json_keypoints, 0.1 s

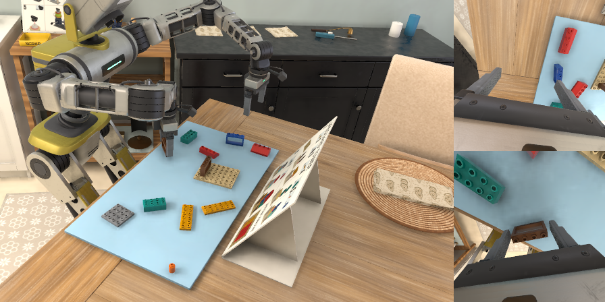R 264 44 33, 0 0 -100, 66 -75 0, 79. L 488 293 130, 0 0 -100, -14 -99 0, 110. Base. Camera 796 -969 835, -24 78 -58, 93 35 8
{"right": {"points": [264.2, 44.3, 152.7, 231.1, 81.3, 32.7, 296.9, 7.1, 32.6]}, "left": {"points": [488.0, 292.7, 249.6, 478.9, 228.7, 129.4, 497.3, 357.3, 129.8]}, "base": [0.0, 0.0, 0.000]}

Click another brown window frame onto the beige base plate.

{"right": {"points": [264.2, 44.3, 152.7, 244.4, 66.3, 32.7, 283.6, 22.1, 32.7]}, "left": {"points": [488.1, 292.7, 249.5, 478.9, 228.7, 129.4, 497.3, 357.3, 129.7]}, "base": [-0.1, 0.0, 0.000]}
